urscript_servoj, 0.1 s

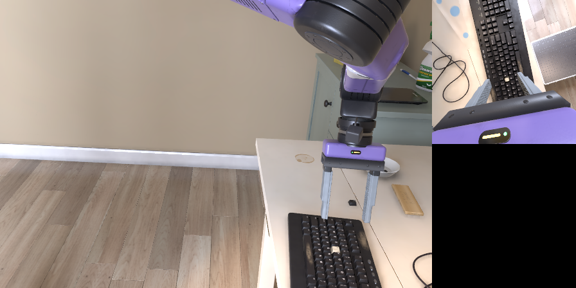R joints 47 82 -122 113 -115 77 -10, 708 -38 113, -1 -23 -97, -99 11 -2, 70. Torso joints 520. Camera 442 -764 585, 0 91 -42, 100 2 4
servoj([0.8227, 1.4314, -2.1326, 1.9697, -2.0092, 1.3525, -0.1670])
rq_move(93)
set_torso([0.520])

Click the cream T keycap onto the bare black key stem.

servoj([0.8341, 1.4361, -2.1251, 1.9717, -1.9852, 1.3451, -0.1873])
